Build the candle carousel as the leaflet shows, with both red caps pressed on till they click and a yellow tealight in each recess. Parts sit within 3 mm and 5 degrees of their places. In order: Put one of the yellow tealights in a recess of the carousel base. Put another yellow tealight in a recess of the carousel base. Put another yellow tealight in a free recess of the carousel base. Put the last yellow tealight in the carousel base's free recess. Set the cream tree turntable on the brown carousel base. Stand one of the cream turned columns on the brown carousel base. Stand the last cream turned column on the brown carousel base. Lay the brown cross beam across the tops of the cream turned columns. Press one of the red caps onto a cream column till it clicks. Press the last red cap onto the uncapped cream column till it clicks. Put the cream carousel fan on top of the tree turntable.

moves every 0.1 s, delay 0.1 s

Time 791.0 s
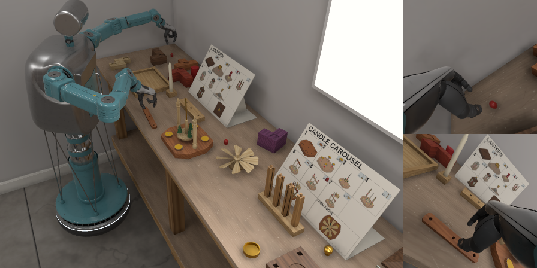C536 R437751659500600500594500535023t516520624i515573626m507543574e407703576 L455744856500600500420500440023t515480624i515427625m507456574e372700808

hold
hold
hold
hold
hold
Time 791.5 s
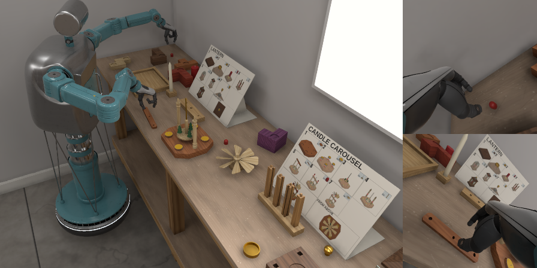C536 R437751658500600500593500536023t516520624i515573626m507543574e407703576 L455744856500600500420500440023t515480624i515427625m507456574e372700807

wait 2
Lt500502500i500497501m499500502
Lt500511502i502488502m499498517
Lt500522501i504476501m498478540
Lt500527499i505476499m499455546
Lt500522497i506480497m501446532
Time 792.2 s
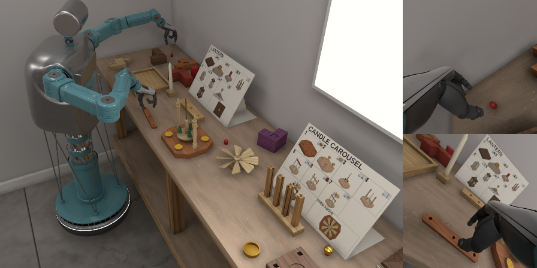C536 R437751658500600500593500536023t516520624i515573626m507543574e407703576 L455744856500600500420500440041t515490626i517414627m505454594e372700808

Li505490497m502462513
Li503495499m502476501
hold
hold
Rt500498501i501503501m500500503
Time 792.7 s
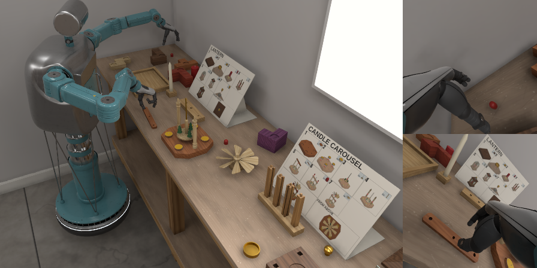C536 R437751658500600500593500536023t516520624i515573626m507543574e407703576 L455744856500600500420500440096t515512623i524394624m507396626e372700808

Rt499490502i502513502m499501516
Rt499478501i505522501m498519539
Rt500475499i505526498m499550546
Rt500478497i506518497m501555534
Ri505511497m502544512
